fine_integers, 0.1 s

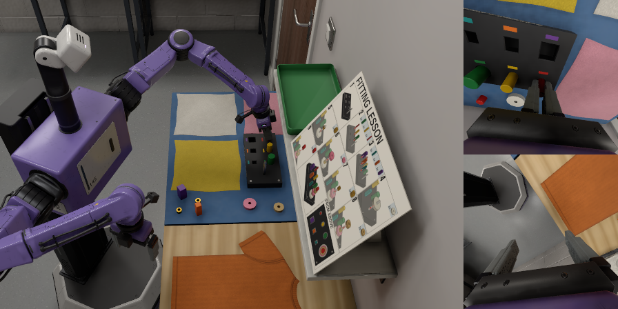R 390 -230 251, -1 0 -100, 100 0 -1, 94. L 528 490 51, 24 11 -96, -42 91 0, 13. Base. Camera 851 -734 1367, -24 61 -75, 93 38 2
39032,-22970,25113,-22196,-22167,95,9400,52760,49029,5101,-6166,28093,832,1258,0,0,0

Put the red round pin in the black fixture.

39011,-22990,25118,-22196,-22166,92,9400,52683,48982,5096,-6167,28093,831,3158,-1,0,0
